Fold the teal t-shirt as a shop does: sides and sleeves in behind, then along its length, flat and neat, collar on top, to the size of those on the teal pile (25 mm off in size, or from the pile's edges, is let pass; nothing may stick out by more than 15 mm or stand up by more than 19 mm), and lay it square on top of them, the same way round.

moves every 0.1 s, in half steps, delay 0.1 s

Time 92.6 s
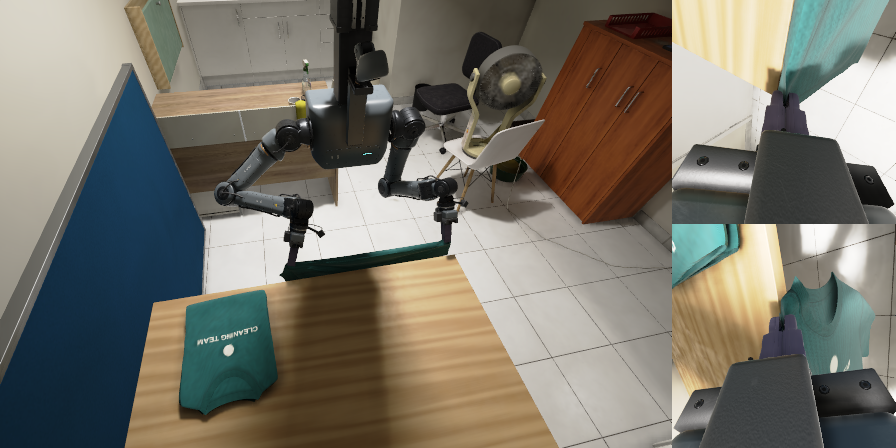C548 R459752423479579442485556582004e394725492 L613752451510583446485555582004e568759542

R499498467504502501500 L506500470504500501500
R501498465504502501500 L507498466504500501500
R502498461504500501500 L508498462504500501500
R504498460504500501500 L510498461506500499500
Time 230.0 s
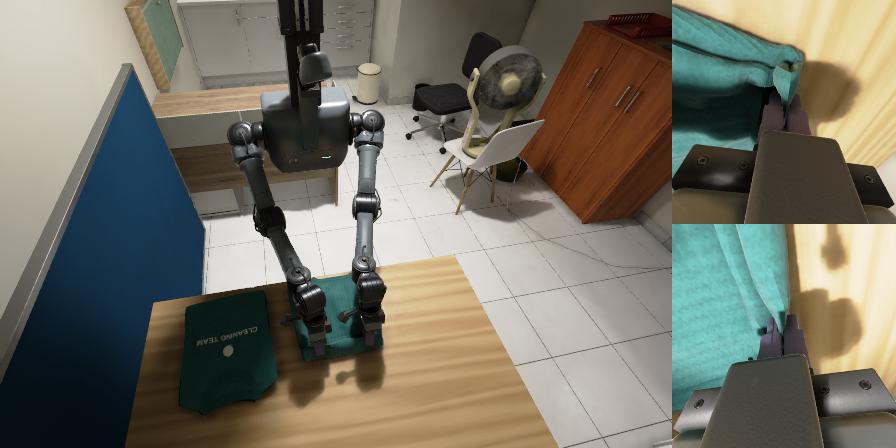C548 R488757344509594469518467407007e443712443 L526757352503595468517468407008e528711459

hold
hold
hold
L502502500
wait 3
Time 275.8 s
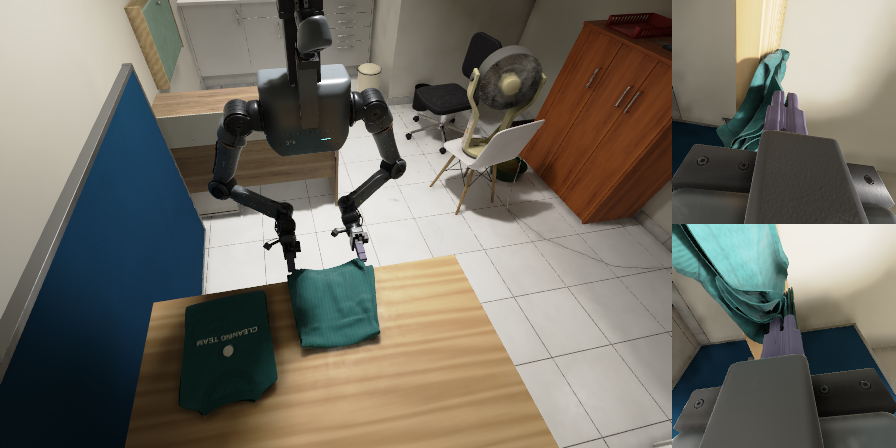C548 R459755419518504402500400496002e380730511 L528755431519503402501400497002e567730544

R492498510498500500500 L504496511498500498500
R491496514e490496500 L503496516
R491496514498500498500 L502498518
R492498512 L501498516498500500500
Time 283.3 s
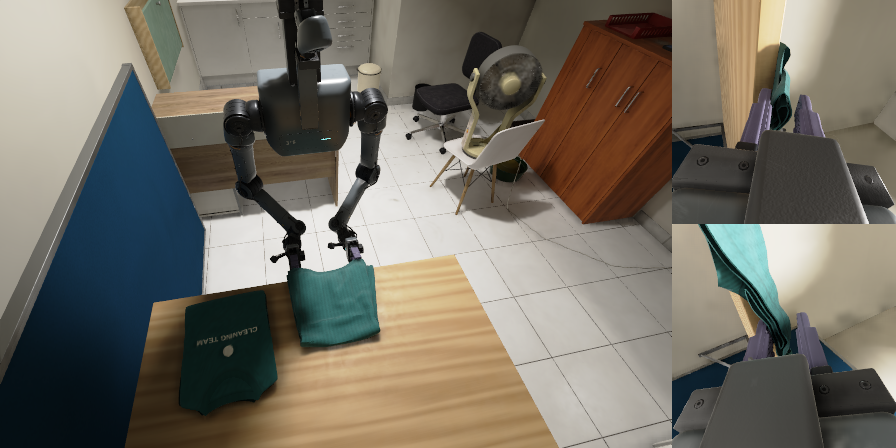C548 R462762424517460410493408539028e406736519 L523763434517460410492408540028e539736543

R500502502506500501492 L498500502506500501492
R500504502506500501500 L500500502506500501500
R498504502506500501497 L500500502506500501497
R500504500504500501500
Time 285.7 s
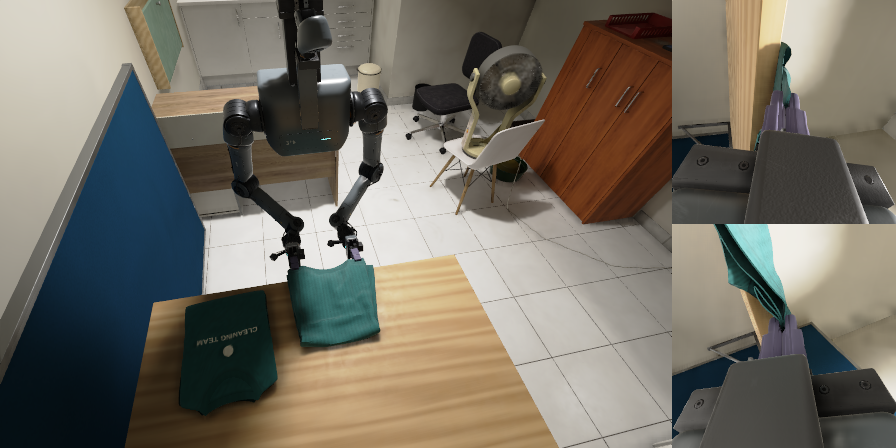C548 R461763425517466407494406533004e402736520 L523763435517466408494406534005e543736546

R500490498506500501500 L500488498506500501500
R499486496508500500500 L502486498508500500500e530494506
R499480494511500502500 L504482497511500502500e536494507
R500478492513500503500 L505476495513500503500
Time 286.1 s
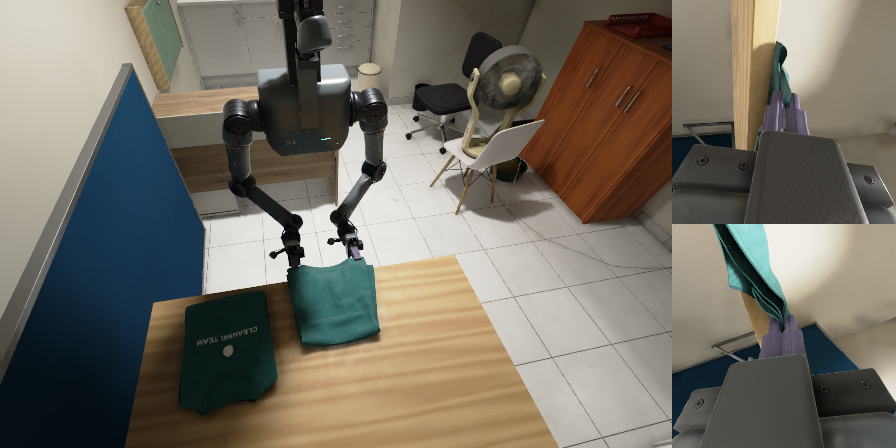C548 R461760424517471406494404529004e398735520 L523761435518470406494405529005e547735547

R500472492515500505500 L503470495517500505500
R500466490519500504500 L503466493519500504500
R500462488521500504500 L504464491521500504500
R503460483521500504500 L503460487521500504500
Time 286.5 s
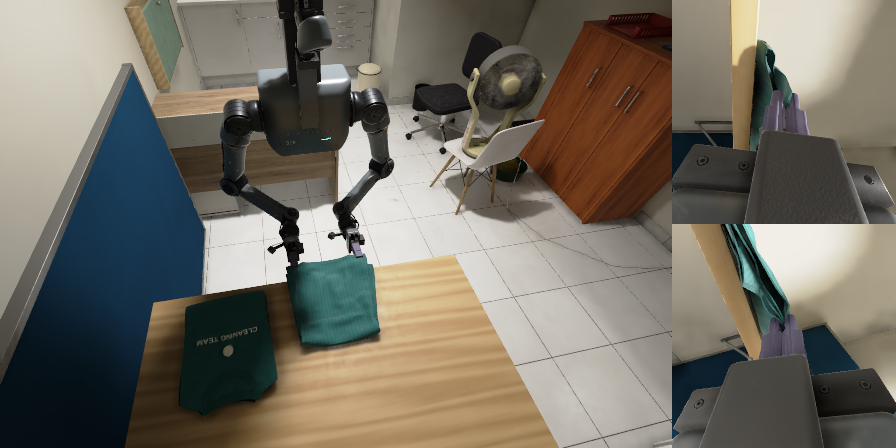C548 R461754422517483403497401517004e389733519 L524754433518483403497402517005e556733550

R504456481519500504500 L505454483519500502500
R505452476515500503500 L504452479515500503500
R505452473513500502500 L505450474513500503500e517496484
R504452471513500503500 L507452472513500503500
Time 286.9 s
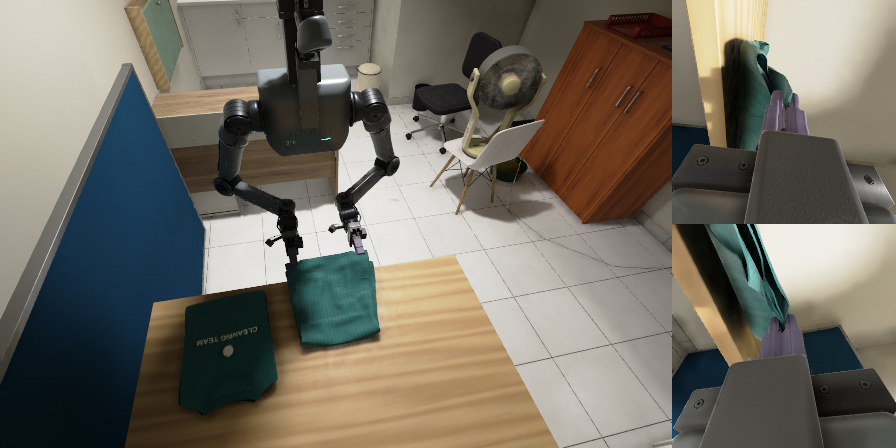C548 R462745418518498402499400502004e384732517 L525745430519497402499400503005e561731551

R506450468515500503500 L508452468515500503500
R506452468515500503500 L507452466515500503500
R505454466515500503500 L505454466515500503500
R507454464515500503500e517504464 L507454464515500503500
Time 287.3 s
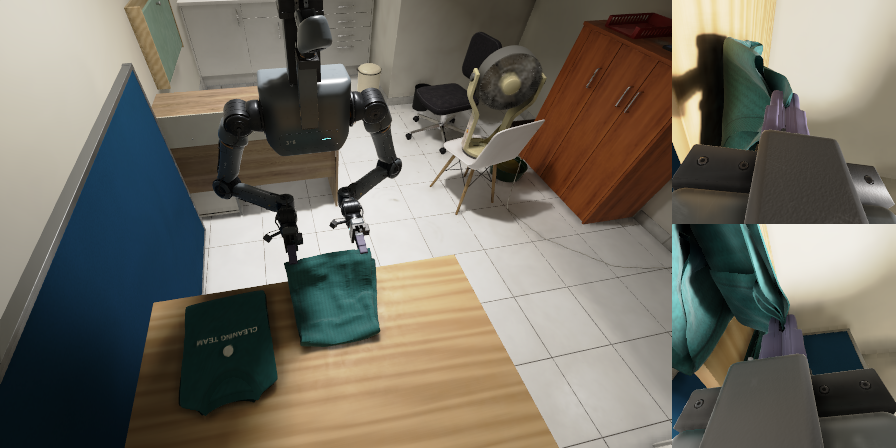C548 R463734411518509402501400491004e385732513 L526734423519509402502400492005e563731546

R507454464513500503500e523506461 L509456463515500503500
R507456462513500503500 L508456462513500503500
R508460462513500502500 L508458462513500502500
R507460462513500502500 L507460462513500502500e489502445
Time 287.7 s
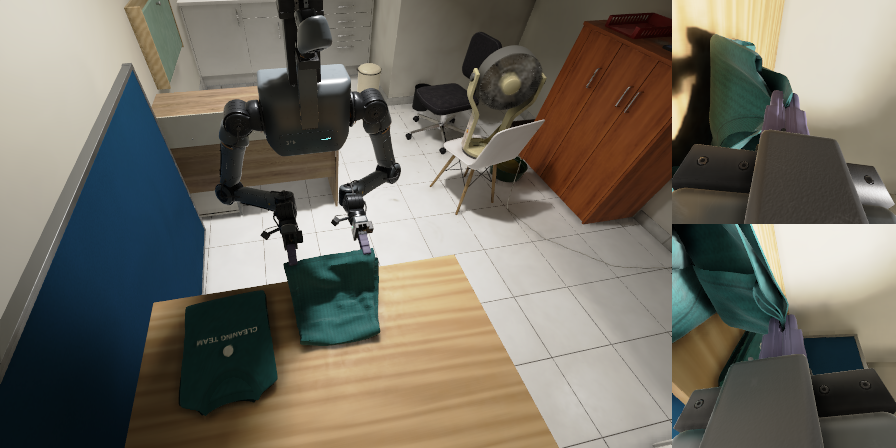C548 R465724403518520404504402481004e389733505 L528724415518520404504402481005e561733537

R507460462511500502500 L508460462509500502500
R508460460509500502500 L508460460509500502500
R508462458509500502500 L508462460509500502500
R508462458508500500500 L508462458507500503500
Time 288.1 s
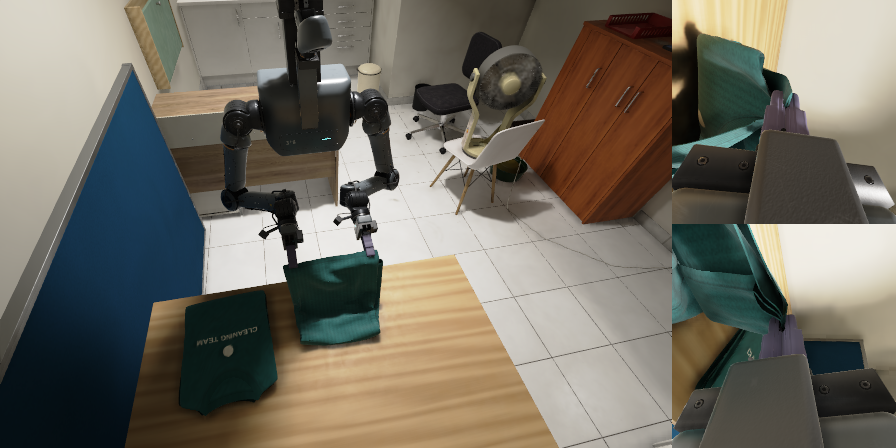C548 R466715394517528405505404473004e397733495 L530715406518528406505404473005e558733525

R507462456508500500500 L510462457506500501500
R509464455507500503500 L509464455508500500500
R509466455507500503500 L509466453509500502500e492484438
R509468453508502500500 L511468453507500503500
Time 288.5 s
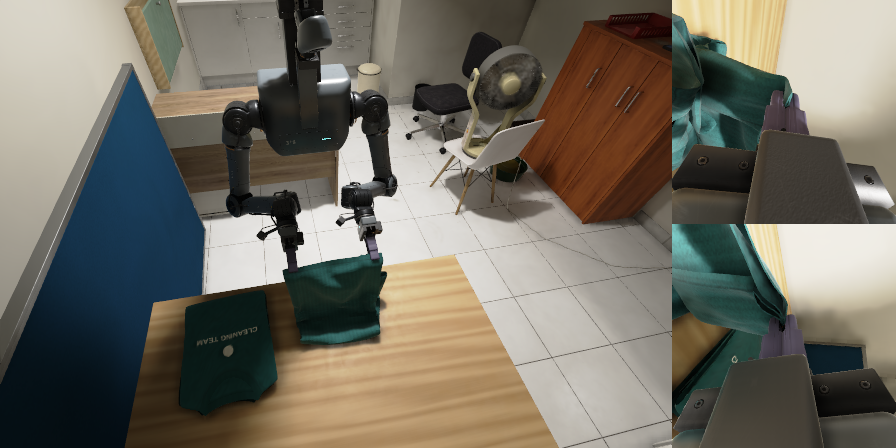C548 R468707385517533407506406467004e405731484 L531707396517533407506406467005e554731512

R509470453508500500500 L509468455506500501500
R508472451507500503500 L509470455508500500500
R508474451507500503500 L508474451509500502500
R508474451506500501500 L510476451507500503500
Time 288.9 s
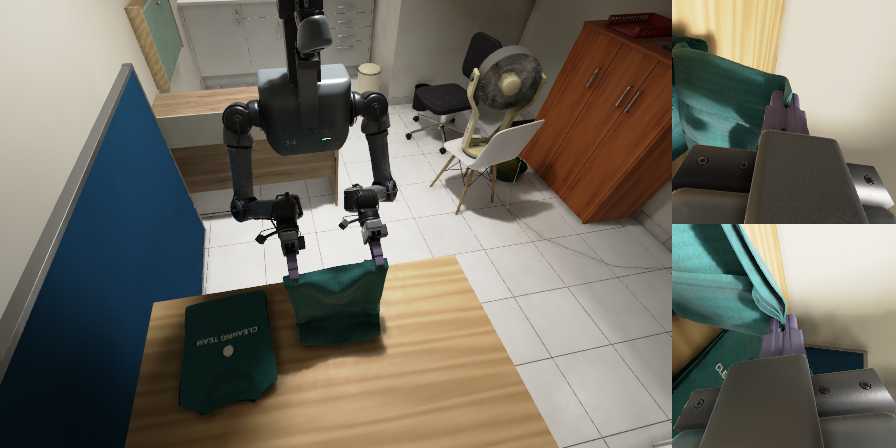C548 R470700374516539409507408462004e412727473 L533700386517538409507408462005e551727500

R510476451506500501500 L510476451506500501500
R510476451506500501500 L510476451506500501500
R510478447506500501500 L512476447506500501500
R510480447506500501500e549474472 L510478447506500501500
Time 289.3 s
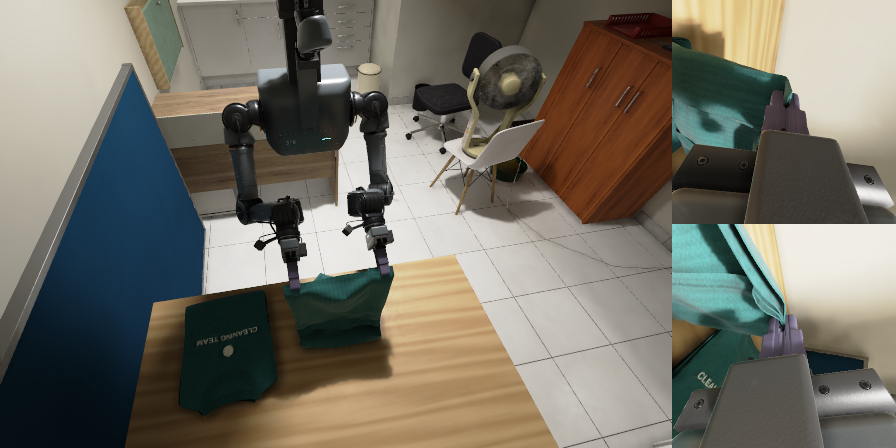C548 R472694363516544411508410457004e420722466 L535695374517543412508410457005e545723490

R510482447506500501500 L510482447507500503500
R512484447506500501500 L512486449507500503500
R510490447507500503500 L510490449506500501500
R508496449507500503500 L510496449506500501500
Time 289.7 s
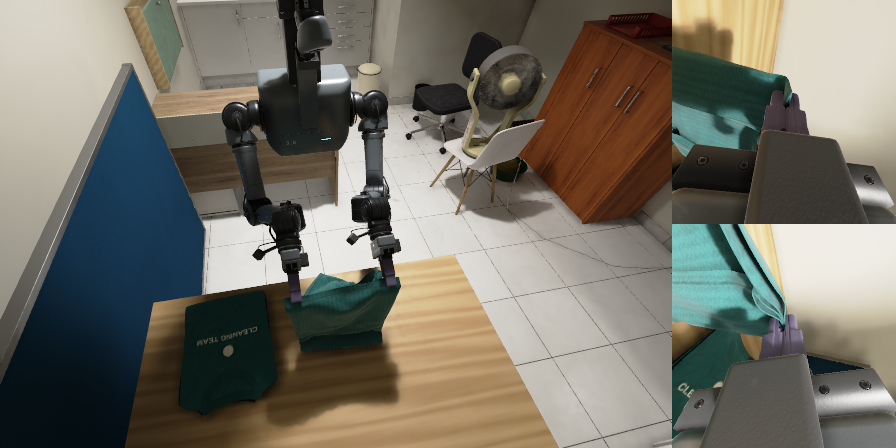C548 R474691350516548414508412453004e430716459 L538691362516548414509412452005e539716480

R509502453506500501500 L511502453506500501500
R510506459506500501500 L508506458506500501500
R507510464506500501500 L507510464506500501500
R505512466506500501500 L508512468504500501500
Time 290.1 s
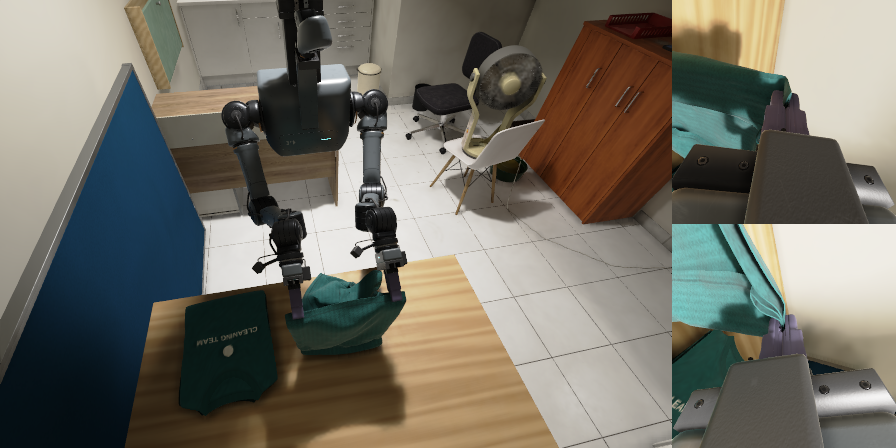C548 R476691340515553416509415448004e436709454 L540691352516553417509415448005e535709472

R505512473504500501500 L507512472504500501500
R505510476504500501500 L505510476504500501500
R502508481 L503508483
R503506485502500500500 L503508487502500502500
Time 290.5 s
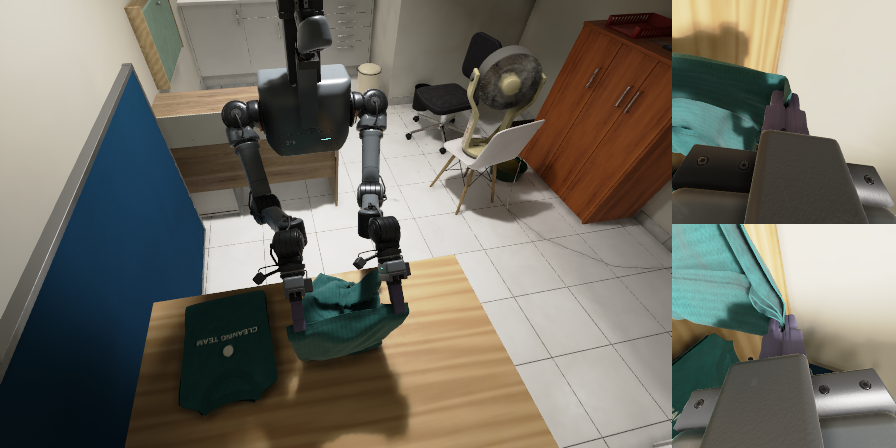C548 R477694333515556419510417445004e439704451 L541693345516556418510417445005e533704468

R502508491 L502506489
R500506492 L500504492
L501504496502500500500
hold
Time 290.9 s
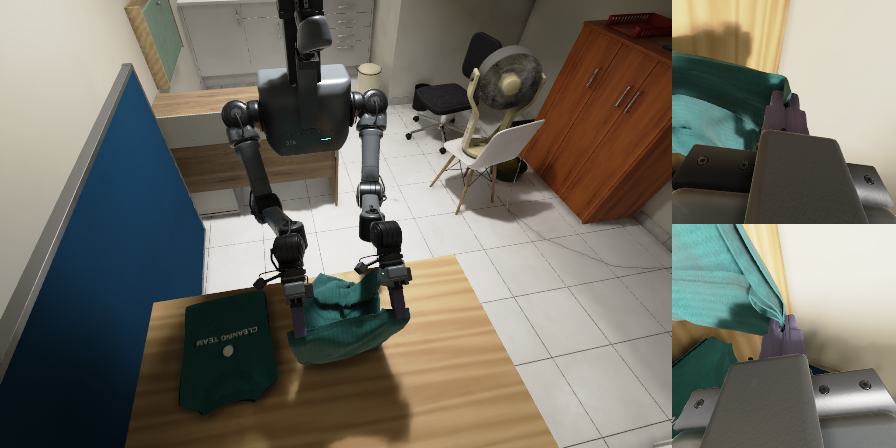C548 R478695331515557419510418444004e440703450 L541695342515557419510418444005e532703467

hold
hold
hold
hold
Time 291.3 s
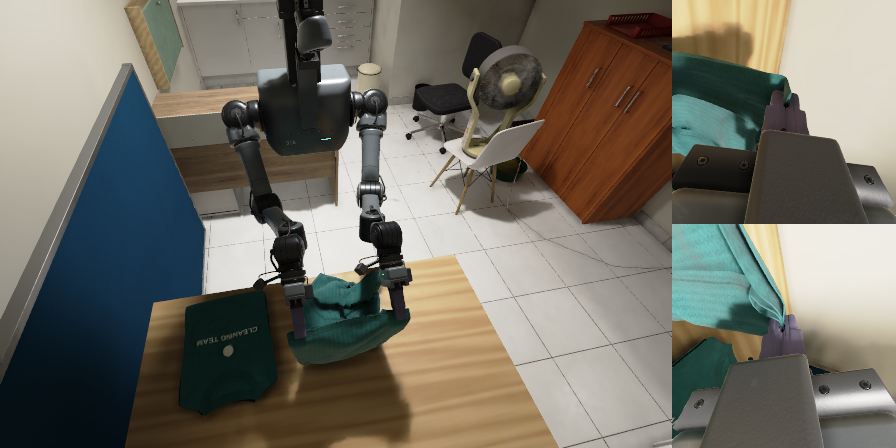C548 R478695330515557419510418444004e440703450 L541695342515557419510418444005e532702467

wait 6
R501496504 L499496504
R500492508 L498492509498500500500e509508506
R497488515498500500500 L497488515496500499500
R495482524494500499500e497516513 L497484523494500499500
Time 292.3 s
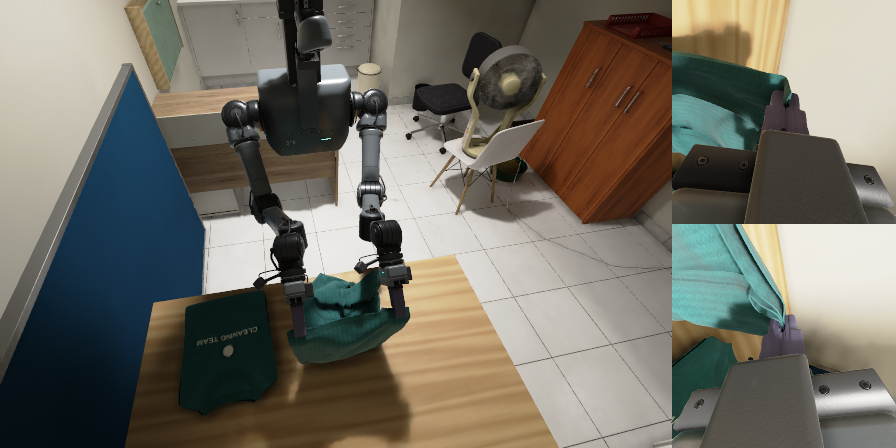C548 R478694331515557419510418444004e440703450 L541694343515556419510417445005e533703467

R492478532491500498500 L494476532494500499500
R493474536491500498500 L493472536491500498500
R492472540492500500500 L492470540489500498500
R492470542489500498500 L490472543489500498500
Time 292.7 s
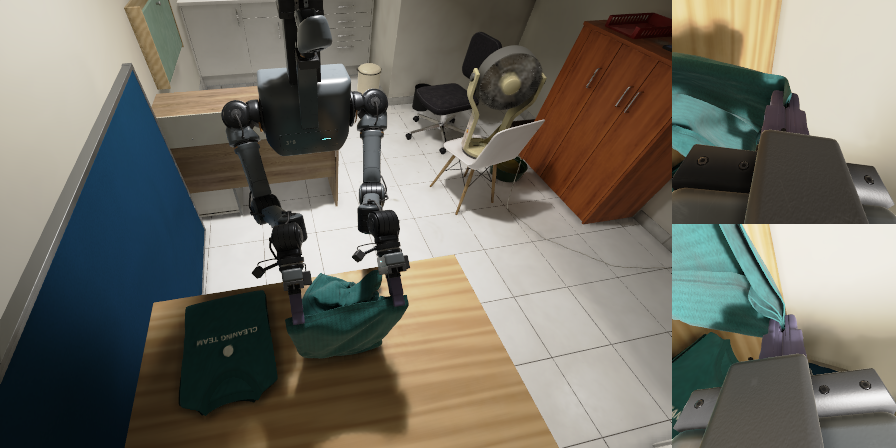C548 R476689338516552416509414449004e438707453 L540689350516551416509414449005e535708471

R490472543489500498500 L490474543491500498500
R493476544489500498500 L490476543491500498500
R493476544489500498500 L493476544489500498500
R491480545491500498500 L491478545489500498500
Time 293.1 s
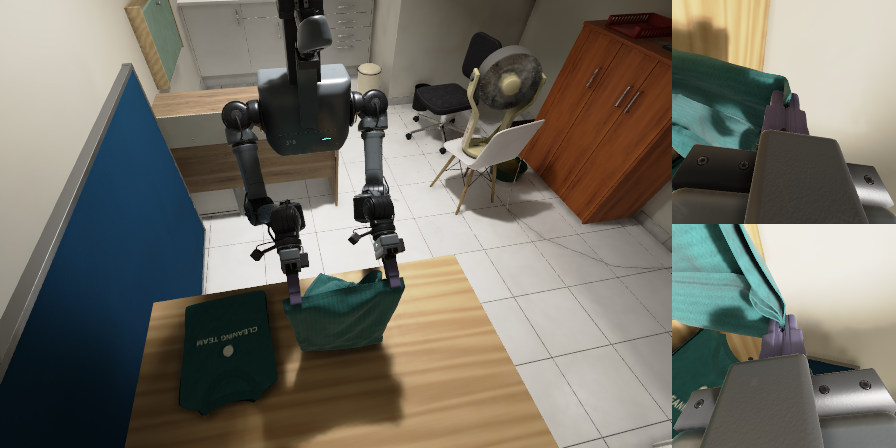C548 R475683348516544412508410456004e431713456 L538683360517545412508411456005e539713476

R491480547489500498500e467516509 L491482547489500498500
R491482547489500498500 L491482547489500498500
R491484547489500498500 L491484547489500498500
R489484547489500498500 L489482547489500498500
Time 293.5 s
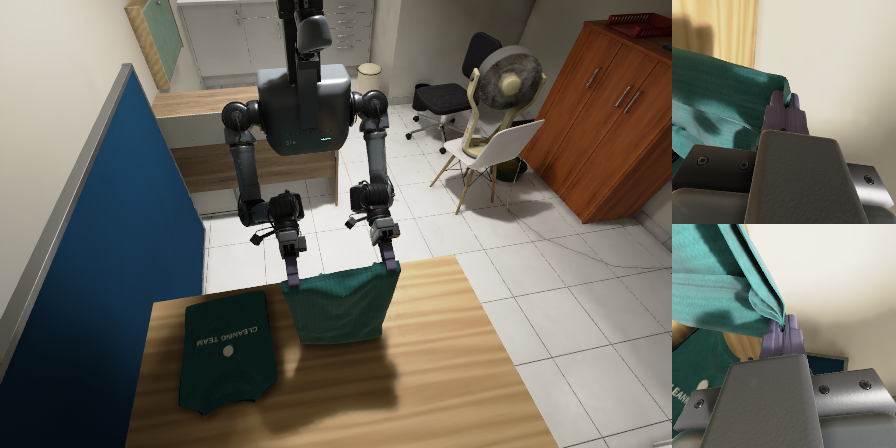C548 R473678358517537409507407464004e423716458 L536679370517537409507407464005e546717481

R490484549489500498500 L489484547489500496500e560496514
R492486549489500498500 L492486549489498496500e566488511
R493488546489500498500 L492488549489500498500e558482506
R491490545489500498500e460480482 L489490545490500500500
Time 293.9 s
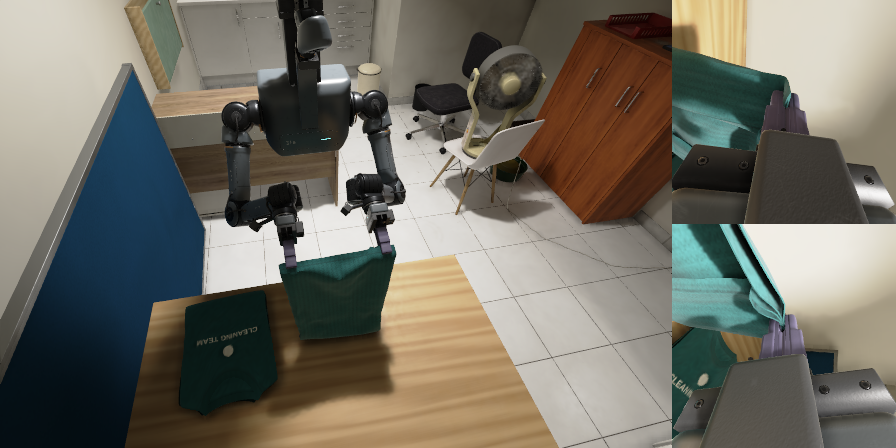C548 R471675369517529406505404472004e411716457 L534675381518528406505404472005e558716485

R492492538491500498500 L492492538492500500500
R494494530494500499500 L496492529493500497500
R496496519496502499500e498490492 L496496519e505492495
R497498513e508502500 L498498513498498500500e491502498
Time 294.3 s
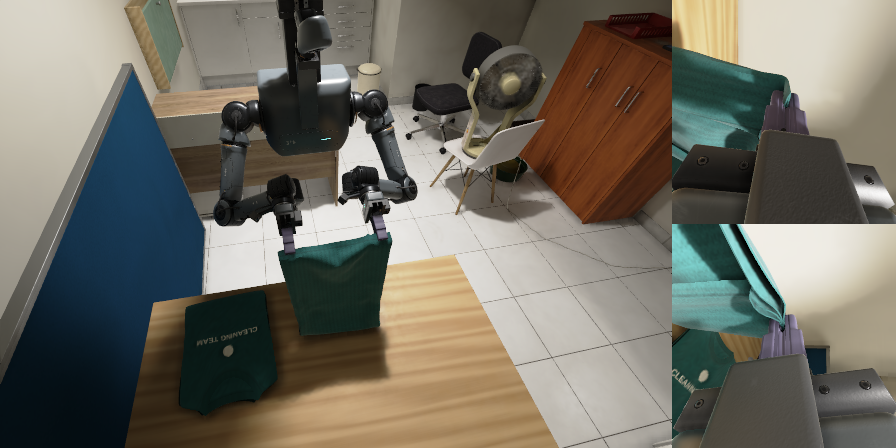C548 R469673378518522404504403478004e404712454 L532673390518522404504402478005e567712484

Re507506503 L499500506498498500500e492504500
Le498504500
R500498500498500500500
hold
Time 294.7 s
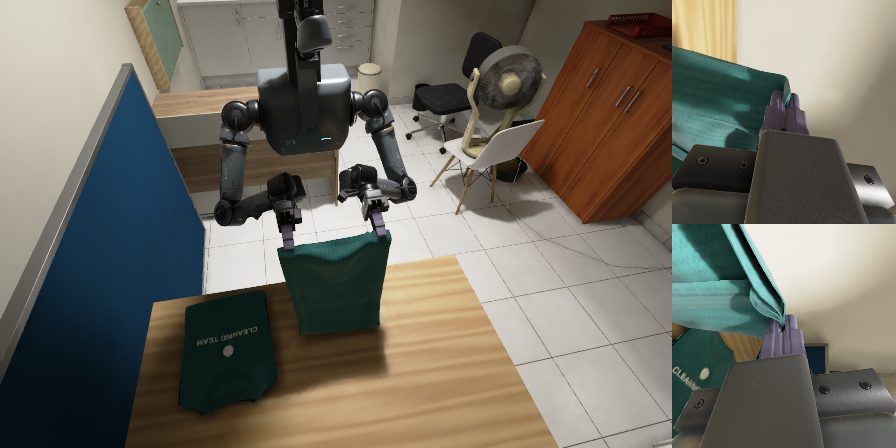C548 R469673380517522404503402479004e405712454 L532673392518521404504402480005e566712484

hold
hold
hold
R500498498 L500498500
R500492498 L500492500
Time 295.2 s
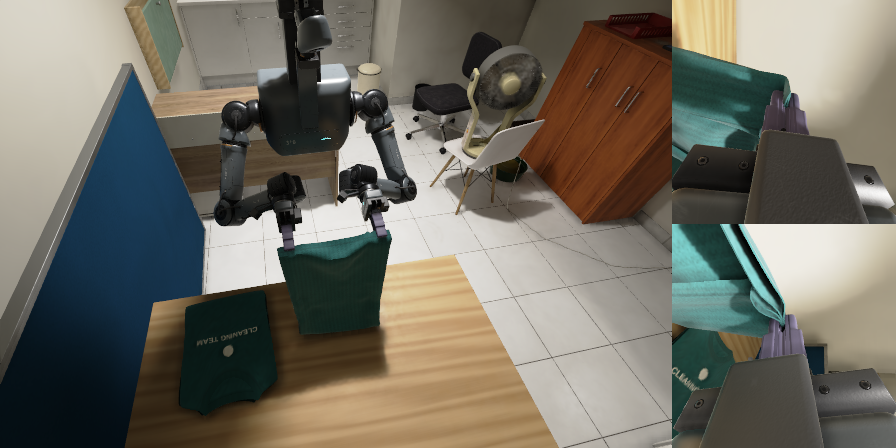C548 R469673380517521404503402479004e405713454 L532673392519521404504402479005e565712484

R500486500e504486499 L500486500e503488504
R500480500e500480502 L500480500e504480507
R500474502e498474502 L500474500e503474505
R500468500e500468502 L498468500e501470504
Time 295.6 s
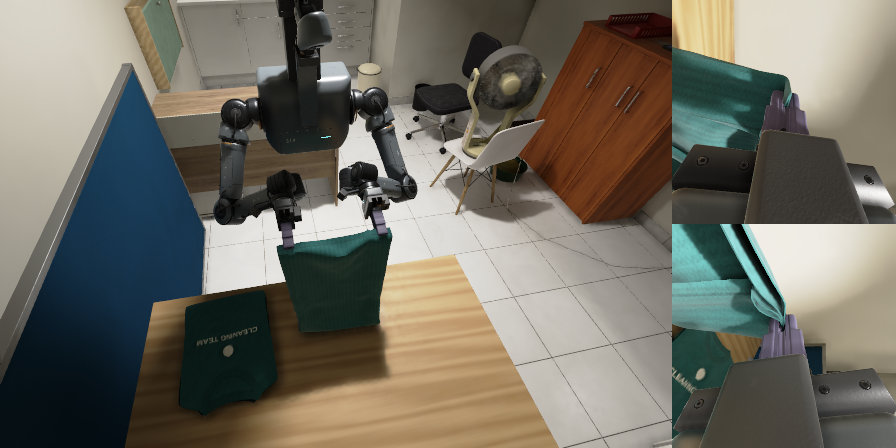C548 R469670380517521404503402479004e405710454 L532670392518521404504402480005e566709484

R500460500e500462500 L498460500e501462504
R500456500e502456498 L500456500e500458500
R500450500e505452493 L500450500e499454494
R500448500e507450493 L500448500e498452490
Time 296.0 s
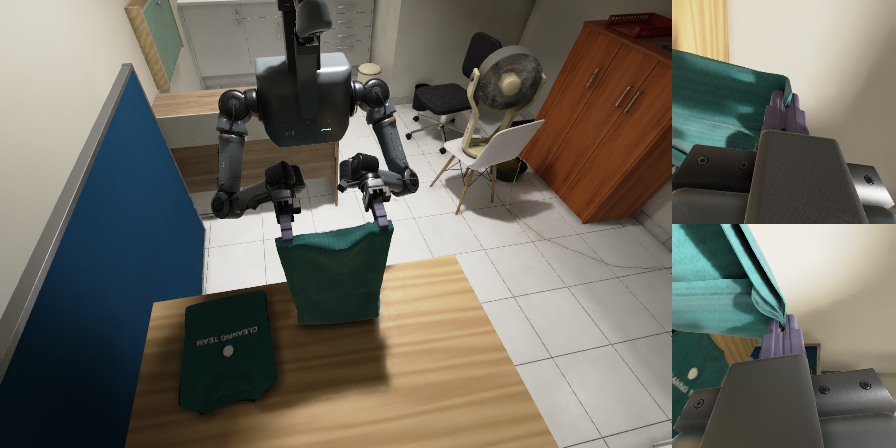C548 R469661380517521404503402479004e405701454 L532662392518521404504402480005e566701484

R500452500e505454495 L500452500e499454494
R502456500e504456497 L500456500e500458498
R500458500e502458500 L500458500e500460502
R500458500e500460500 L500458500e502460502
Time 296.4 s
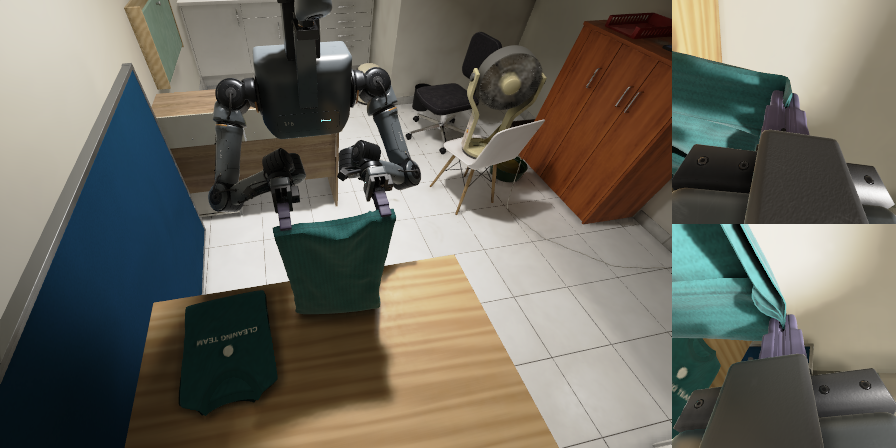C548 R469651380517521404503402479004e406691452 L532651392518521404504402479005e565690482

R500458500e500460500 L500458500e502460502
R500458500e500458500 L498456500e500460500
R500460500e498460502 L500460500e501460504
R500460500e498460500 L500460500e503460504
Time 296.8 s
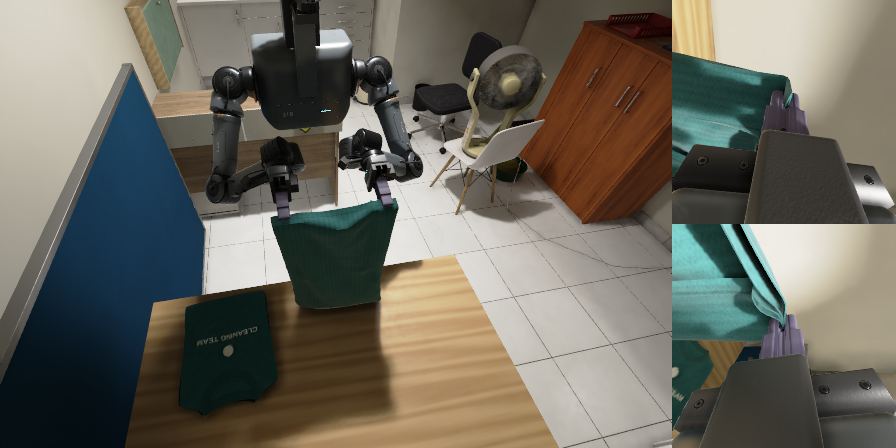C548 R469641380517521404503402479004e407681452 L532641392518521404504402480005e565681482

R500460502e498460500 L500460502e503462504
R500458500e500458500 L500456500e500460500
R500458500e500460500 L500458500e500460502
R500456500e502458500 L498456500e500458500
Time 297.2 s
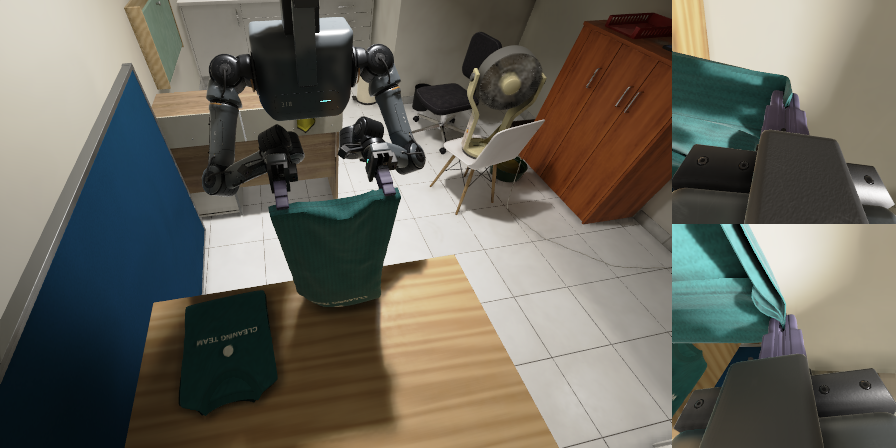C548 R469632380517521404503402479004e406672453 L532632392518521404504402480005e565672482

R500454500e502456498 L498454500e500456500
R500458500e498458500 L500458500e502460502
R500462500e498462502 L500462500e503462504
R500458502e502460500 L500458500e500460502
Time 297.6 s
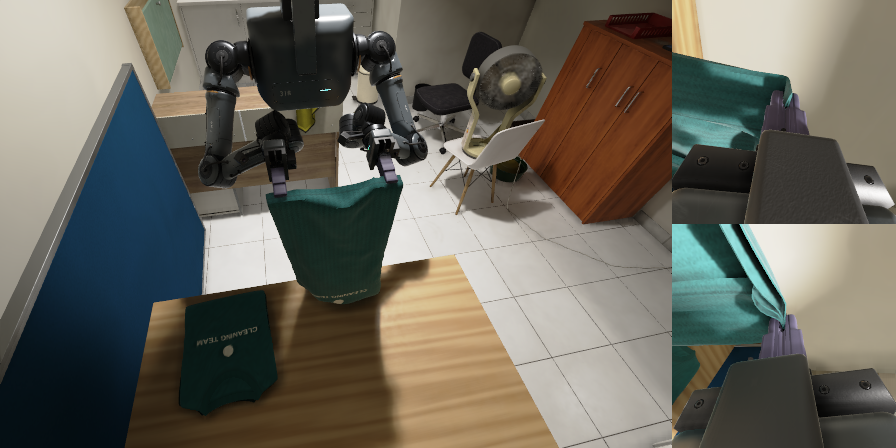C548 R469623380517521404503402479004e406663453 L532623392518521404504402480005e565662482

R500456500e500458500 L500456500e500460502
R500458498e500458500 L500456500e502460502
R500458500e500458498 L500456500e502458500
R500458502e500458500 L500458500e500460502
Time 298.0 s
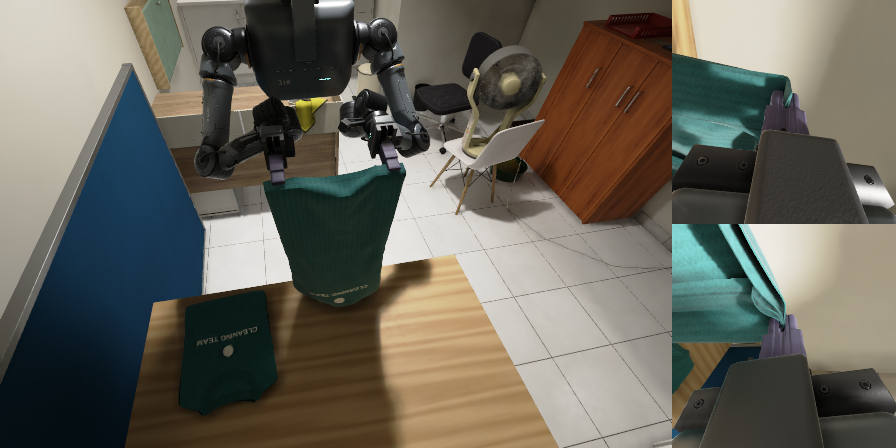C548 R469613380517521404503402479004e406653453 L532614392518521404504402480005e565653482

R500458500e498460500 L500460500e501462504
R500458500e500460500 L498460500e502460502
R500458500e500460500 L500458500e502460502
R500460500e500460500 L500458500e500460502
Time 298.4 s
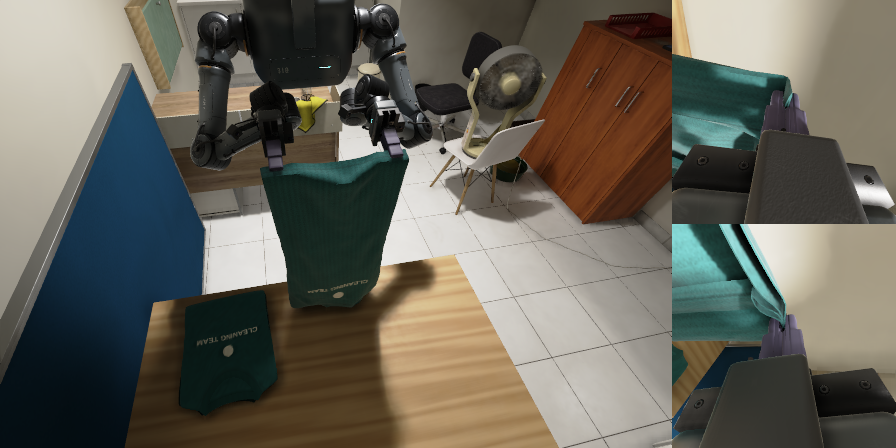C548 R469604380517521404504402479004e406644453 L532604392518521404504402480005e565644482

R500458500e500458500 L500458500e500460500
R500456500e500458498 L498456500e500460500
R500458500e500458500 L500456500e500460502
R500458500e500460500 L500458500e502460502
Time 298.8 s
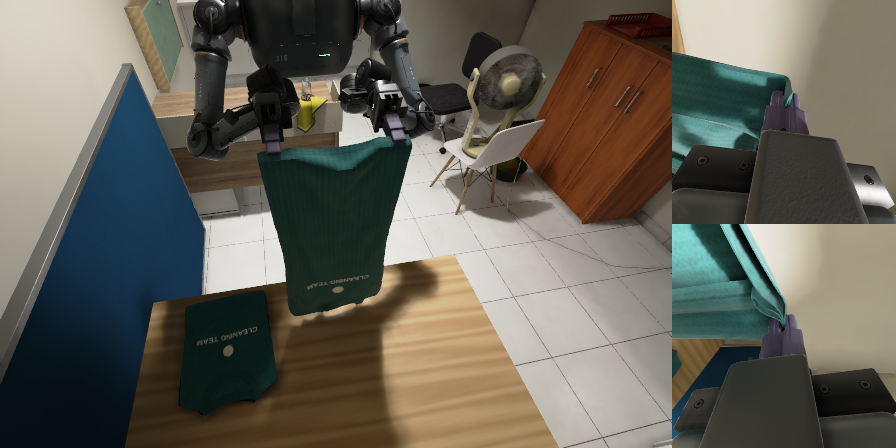C548 R469595380517521404503402479004e406635453 L532595392518521404504402480005e565634482

R500458500e500460500 L500460500e502460502
R500458500e500460500 L500458500e502460502
R500460500e500460500 L500458500e500460502
R500462500e496462503 L500462502e501464506
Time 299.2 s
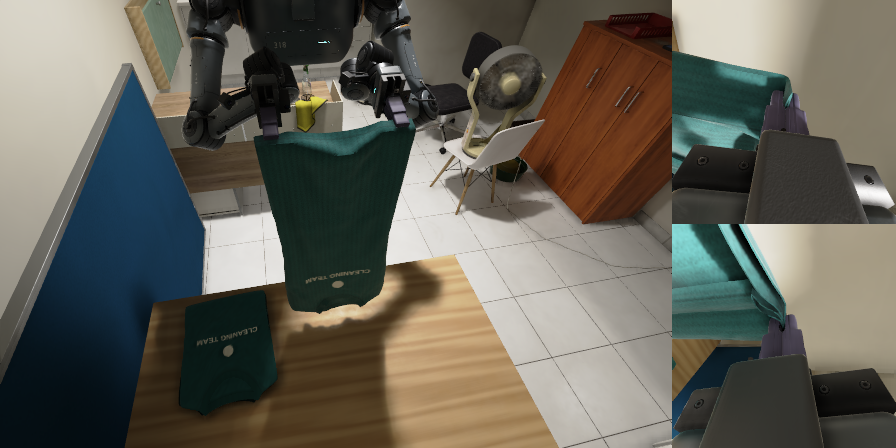C548 R469585380517521404503402479004e406626453 L532586392518521404504402479005e565625482

R500468500e493466507 L498468500e504468511
R500476500e492474510 L498474500e505474513
R500482500e495482505 L500482500e504482507
R500488500e500488500 L500488500e502490502
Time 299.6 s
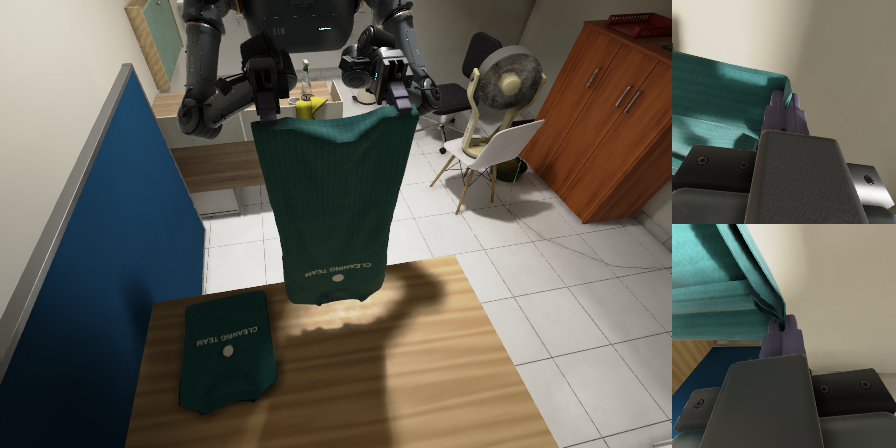C548 R469578380517521404504402479004e405618454 L532578392518521404504402480005e566618484

R500492500
L500496500
hold
hold
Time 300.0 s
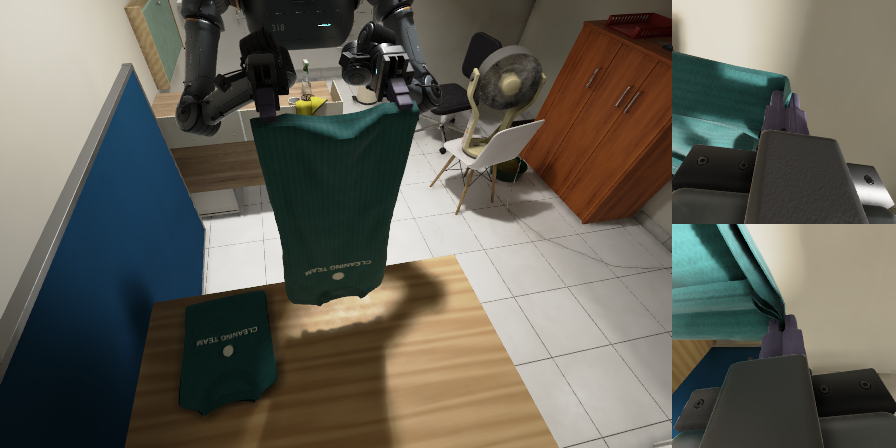C548 R469577380517521404504402479004e405617454 L532577392519521404504402479005e566616484

hold
hold
hold
hold
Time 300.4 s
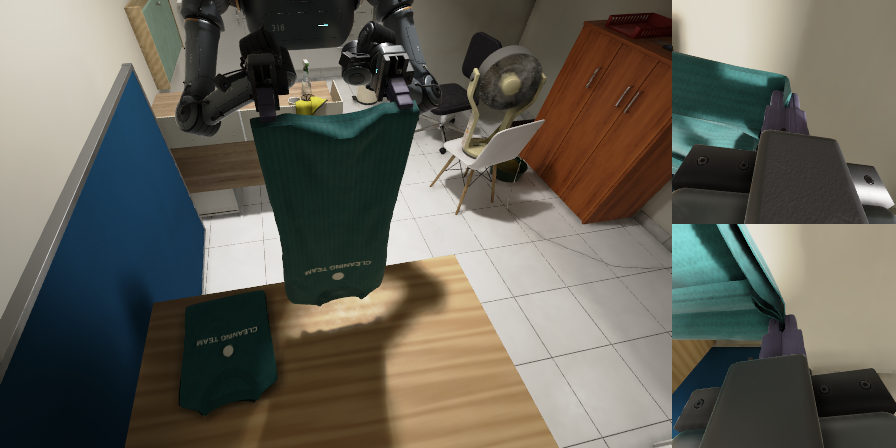C548 R469577380517521404503402479004e405617454 L532577392519521404504402479005e566616484

hold
hold
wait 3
B499503498
B497508495
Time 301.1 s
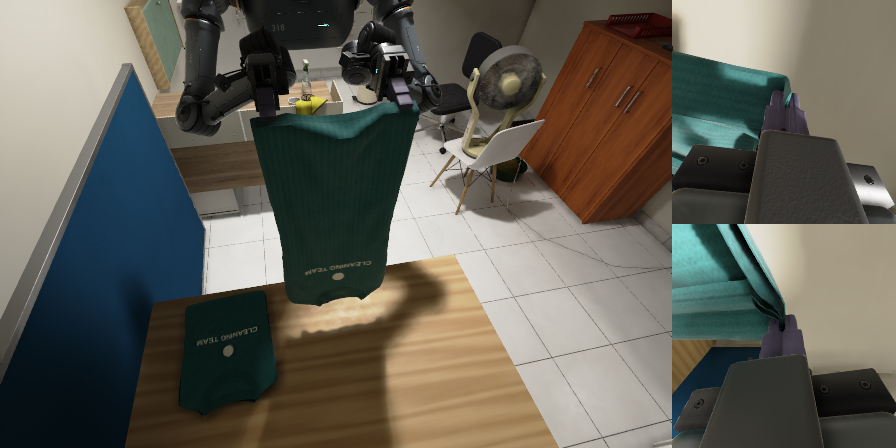C548 R469577380517521404503402479004e405617454 L532577392519521404504402479005e566616484

B495514491
B492521486
B490527482
B488532479
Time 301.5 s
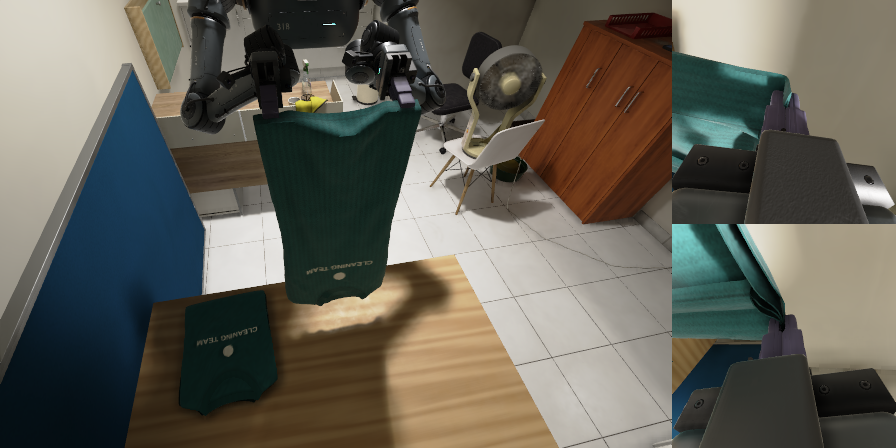C548 R470577383515521403503402479004e408617459 L533577393516521404503402479005e569616484

B486537475
B484543472
B483548469
B482551466
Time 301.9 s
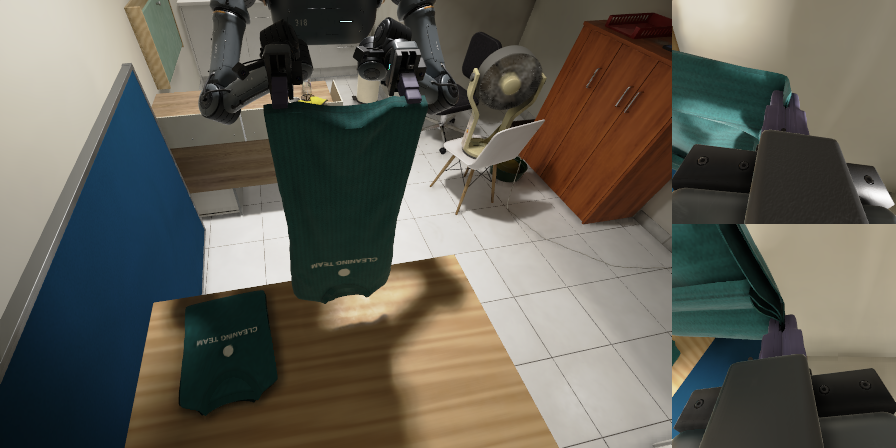C548 R473577393508521402501402479004e418617473 L538577398509521403502402479005e581616486

B481555463
B479559461
B478562460
L500498502498502500500 B478564458
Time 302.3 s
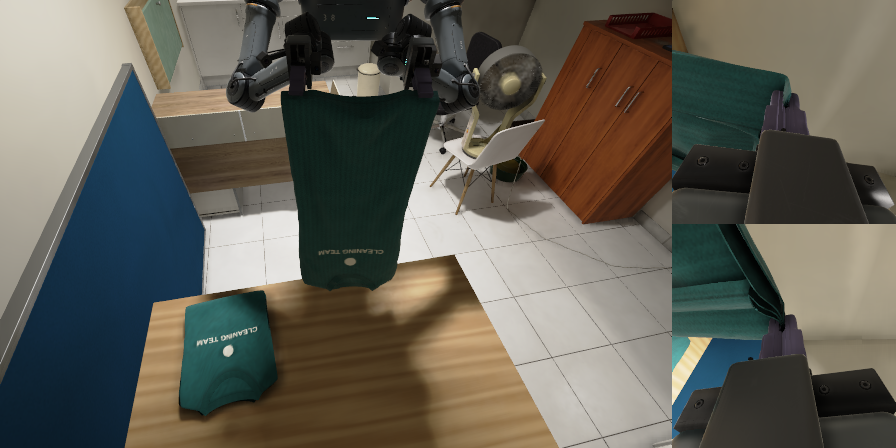C548 R480577406497521402499402479004e434617492 L545577404498521402499402479005e597616486

L500498500 B477565457
B477566456
B477567456
B477567456
